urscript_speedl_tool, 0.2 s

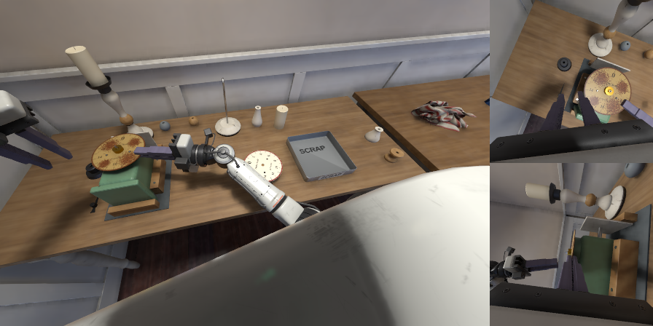R -317 382 318, -100 0 7, 0 100 0, 1. L -473 322 248, -11 97 21, 75 -6 66, 34. Base. Head -22 54. Camera 535, 0 81 59, 100 0 0

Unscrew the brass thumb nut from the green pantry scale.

speedl(in_tool([0.000, 0.000, 0.000, 0.00, 0.00, 0.00]), a=5) # right
rq_move(255) # right
speedl(in_tool([0.002, 0.150, 0.009, -0.04, -0.31, 0.93]), a=5) # left
rq_move(187) # left
set_base([0.000, 0.000, 0.00])
set_head([0.00, 0.00])
